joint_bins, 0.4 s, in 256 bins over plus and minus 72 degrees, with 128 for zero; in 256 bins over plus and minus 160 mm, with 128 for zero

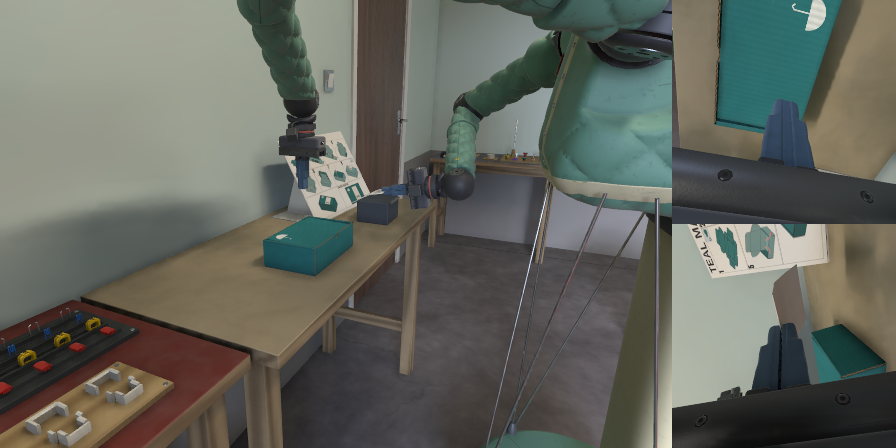R joints 61 58 -117 138 -39 -95 20, 549 -238 921, 98 -9 -18, -18 2 -98, 0. L joints 104 20 -122 103 97 -61 -19, 723 -22 973, 0 0 -100, 99 -11 0, 0. Torso joints 765. Base. Camera 296 978 1202, 31 -90 -30, -95 -32 0

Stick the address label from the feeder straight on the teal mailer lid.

128 108 136 120 139 119 122 1 128 128 128 128 128 128 128 1 127 128 128 128
